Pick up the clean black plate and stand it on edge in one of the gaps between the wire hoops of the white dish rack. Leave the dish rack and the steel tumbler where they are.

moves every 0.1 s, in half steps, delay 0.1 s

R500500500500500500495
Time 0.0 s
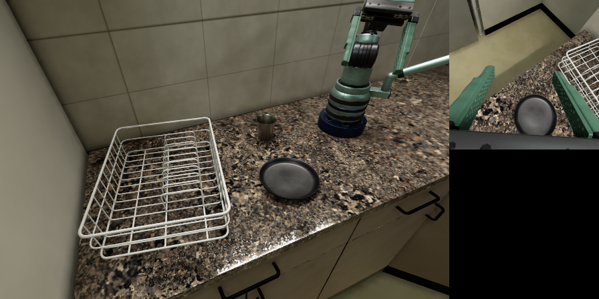C538 R570536362467567433408491537080

R496508496
R493520488498498502487
R486542477496498506500
R480566467497496508485
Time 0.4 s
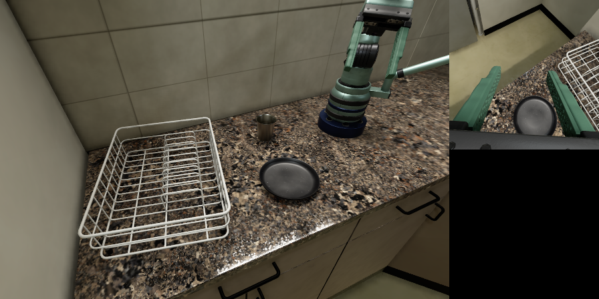C538 R569539360466566433407490537063

R475590460495496510500
R473610458493496513488
R473622464491494515500
R478628474491494517491
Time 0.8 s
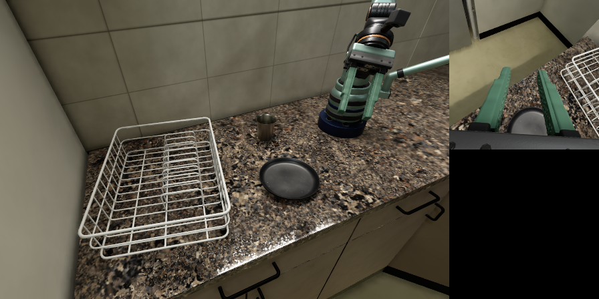C538 R564560351464560429407484534036

R487628485491494517500
R492626499491496515500
R499620510493496515496
R503610520493496515500
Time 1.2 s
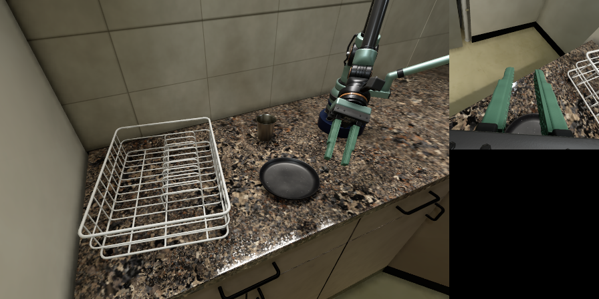C538 R561587349460551424408476532023

R508602527493496513500
R512592533495498512500
R515582535497498510500
R512562529497498508500
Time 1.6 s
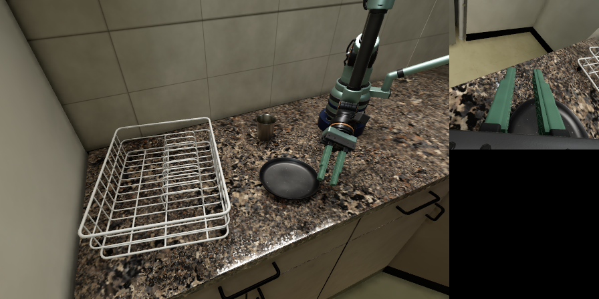C538 R563608355458544421410468531023

R507540520
R503518510498500502500
R500506504
hold
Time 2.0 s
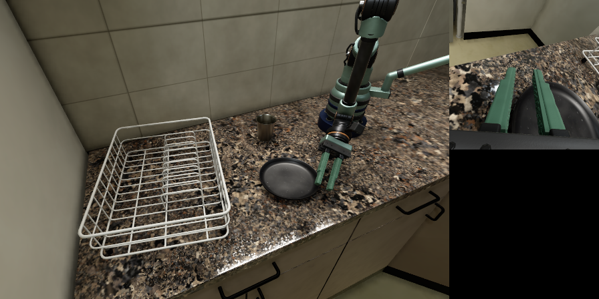C538 R565615359457541420411466531023

hold
R502506506
R505514516
R508524527500502500500
R508532533500502500497
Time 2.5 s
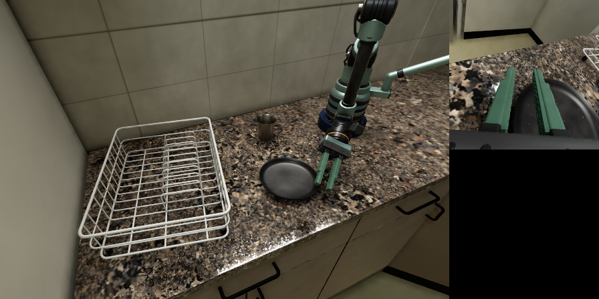C538 R565617360456541420411466531023

R506534532500502500500
R502530526500502500500
R499524520500502500500
R499518514500502500500
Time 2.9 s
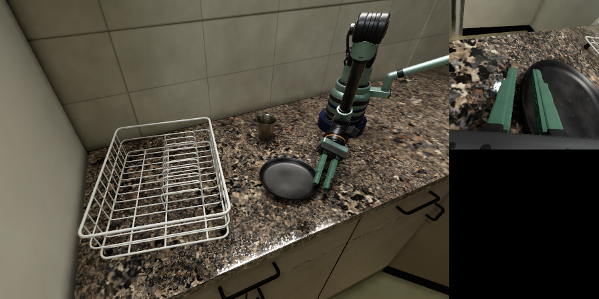C538 R567624367455541421412466533020

R498510506
R498504502
R498502500502500500497
hold
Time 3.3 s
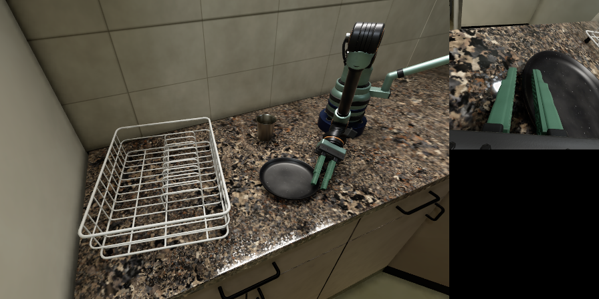C538 R567626369454541421412466533020

R498500500500500500482
hold
hold
hold
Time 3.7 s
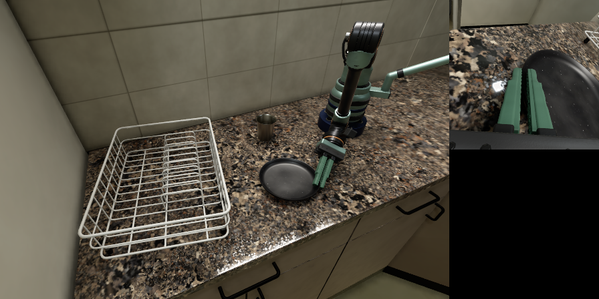C538 R566626369454540421412465534007

hold
R499492490504496504500
R495478480511492511500
R488462469518486523500
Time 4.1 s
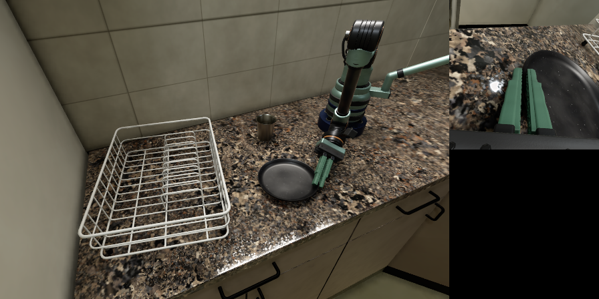C538 R565624368453541421413461531005

R483450459522480532500
R476440452529474544500
R472432446536470552500
R468430446538468555500
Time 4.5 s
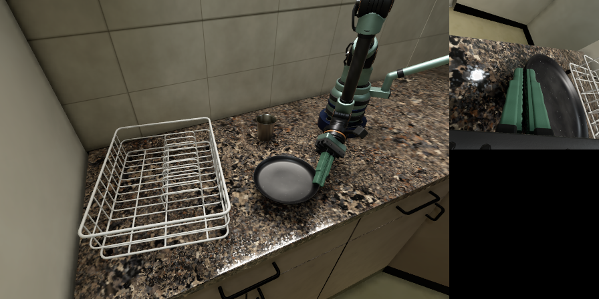C538 R561613359454543422425435508004

R464432450538468555500
R455434465538470555500
R444436480540472557500
R436440497540474557500
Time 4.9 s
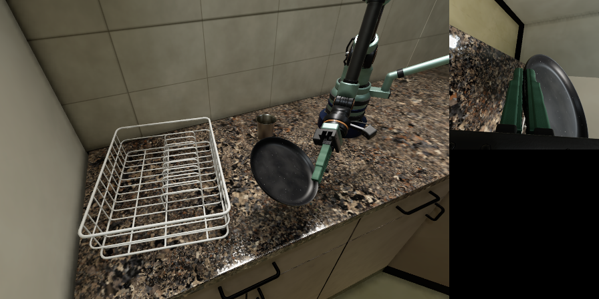C538 R552599350454547424459413472004

R428442507542476557500
R427442513544476557500
R425444514544476555500
R425444514544476553500
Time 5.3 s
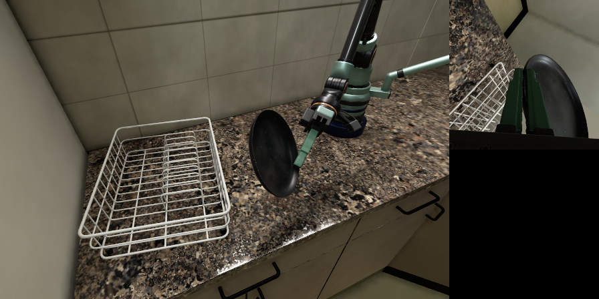C538 R538587350448549430503419441004

R427444513546474553500
R427444513548472551500
R427446513548472549500
R429450513548472547500
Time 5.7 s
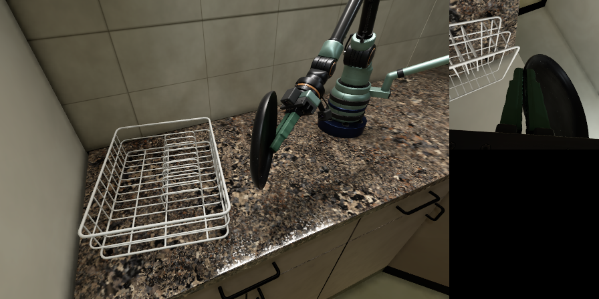C538 R525576352443552436538447424004

R429452513550470547500
R429454513552468546500
R431456513551468544500
R431458511549468543500
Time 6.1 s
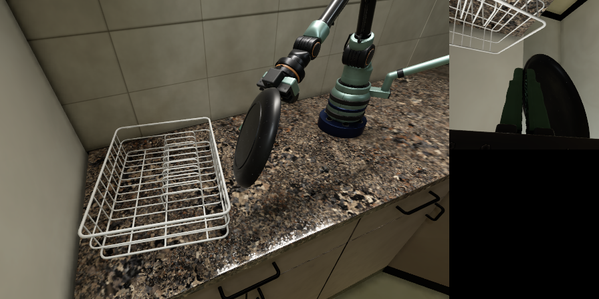C538 R508565354438555443568501427003

R431460511551468540500
R433462511551466540500
R433464511553466538500
R432466509553464538500
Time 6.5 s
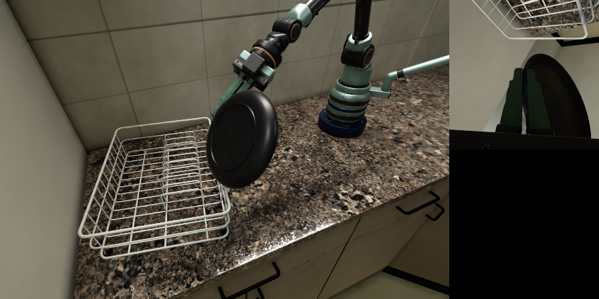C538 R493557356436557449577546455004

R432468509553464536500
R433470511553464536500
R434472509553462534500
R434472509553462534500
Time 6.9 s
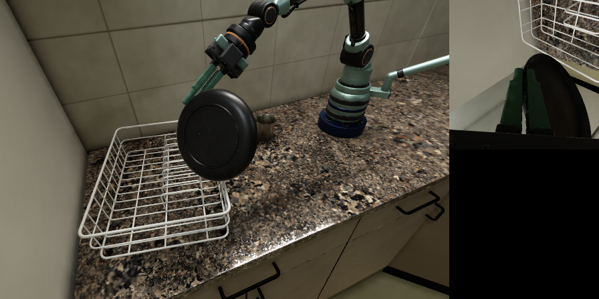C538 R481551358434559453569572494004

R434472509552462532500
R434474509552460530500
R438482509552460530500
R452504506546464527500
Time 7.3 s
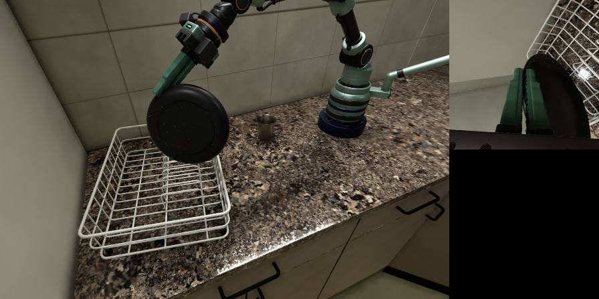C538 R465545360433562459542577548003

R466524502538470523500
R482534499525478516500
R494532498515488509500
R500520500506494504500
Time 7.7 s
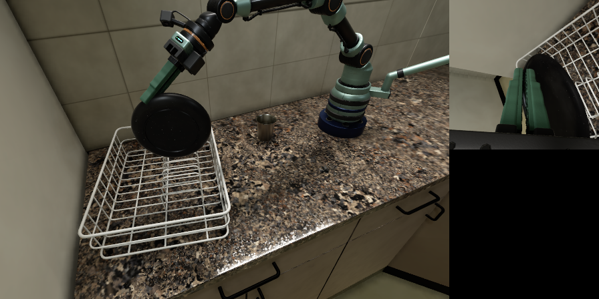C538 R458549361432562460520568571003

hold
hold
hold
hold
R504508500500498504500
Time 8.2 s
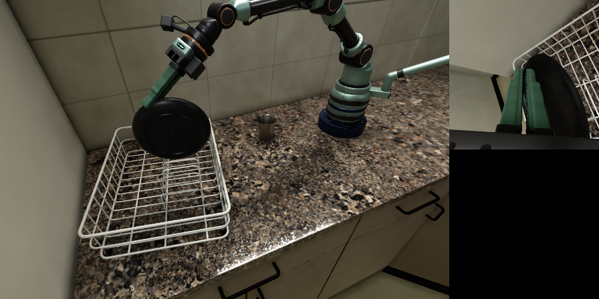C538 R458552361432562460517566573003

R506518500501496508500
R508534499499494512500
R510544501499494514500
R508546503501496510500
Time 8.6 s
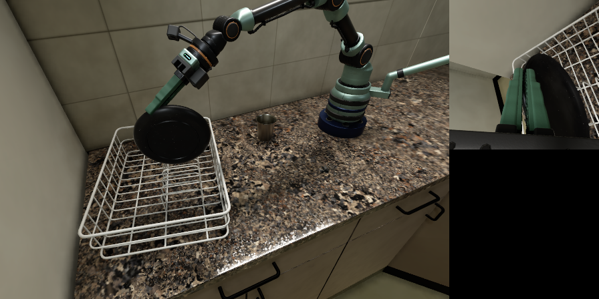C538 R459556361430558458511567573003

R504542506500498504500
R502544506500500502500
R500546506
R498548506
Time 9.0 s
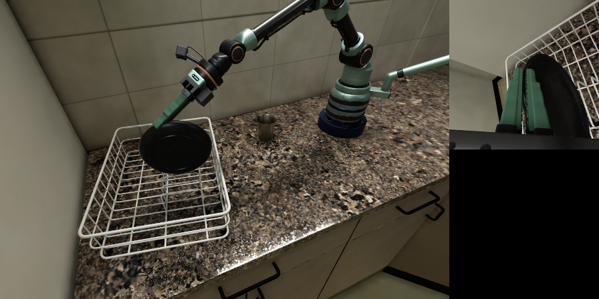C538 R460567362427553457506568573003

R498552506
R500548504
R500540504
R500530504
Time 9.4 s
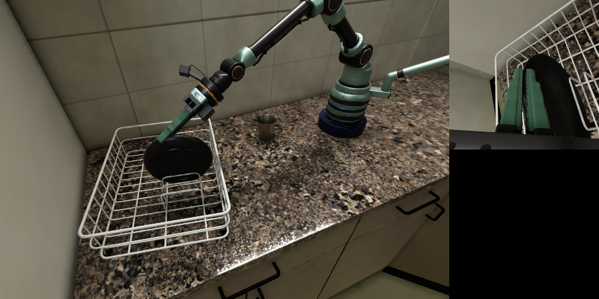C538 R460577363427554457506567574003

R500522502500500500500
R500514502
hold
hold
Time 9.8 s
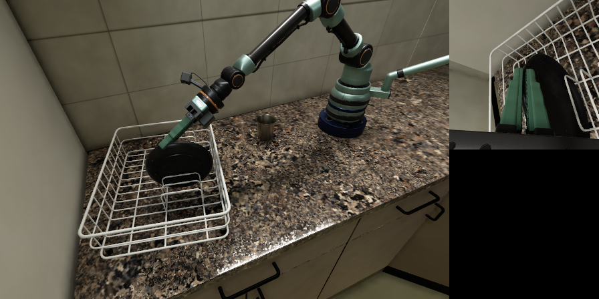C538 R460581364427553457506568574003

R500502500500500500528
hold
hold
hold
hold
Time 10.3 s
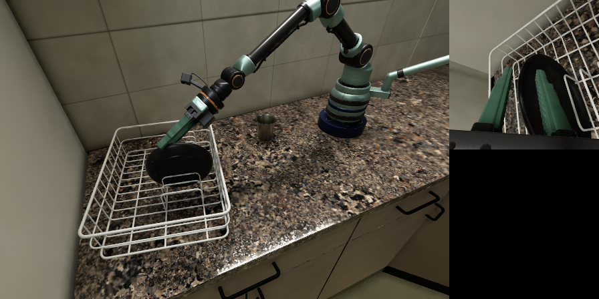C538 R460582364427553457506567574031

hold
R502494504
R505488512
R508472522500502500503
R510454531500504498500
R515434537500504498511
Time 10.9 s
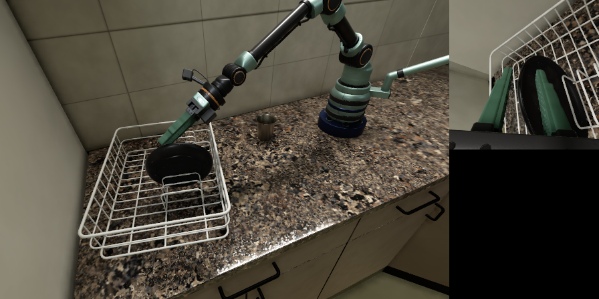C538 R461578366426553458507567574031

R515416535500504500500
R512412531500504500505
R510422527
R508440522
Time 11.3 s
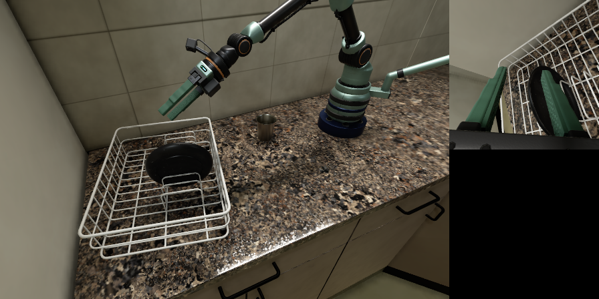C538 R464564373425553460509568573048

R505458516500502500500
R503476510
hold
R500498500500500500503
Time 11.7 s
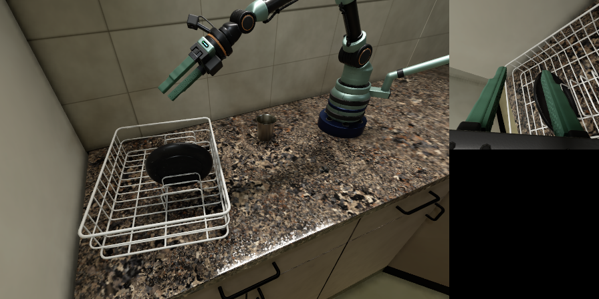C538 R466552377425554461511567573047

hold
hold
hold
hold
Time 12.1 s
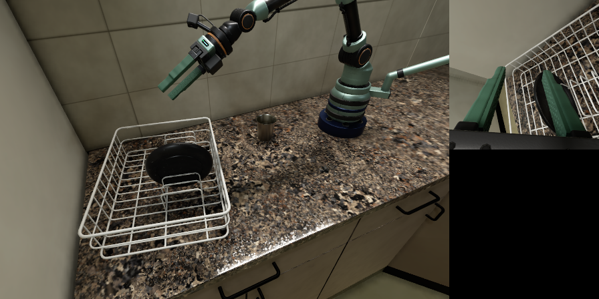C538 R466552377425554461511567573050

hold
hold
hold
hold
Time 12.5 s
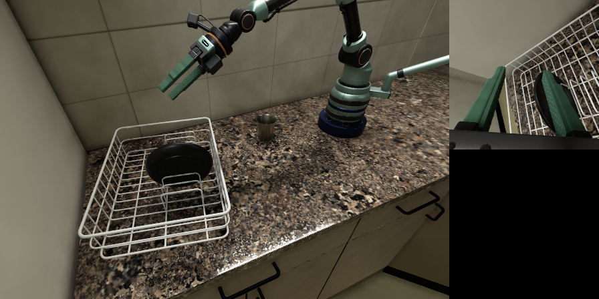C538 R466552377425554461511567573050

hold
hold
hold
hold
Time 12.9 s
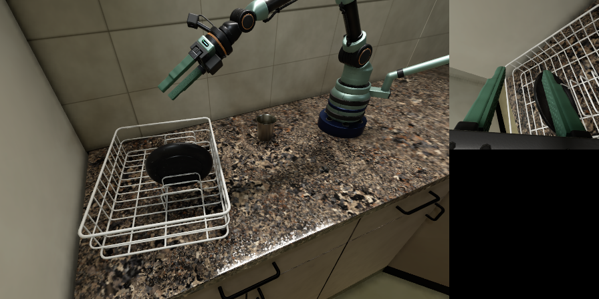C538 R466552377425554461511567573050

done
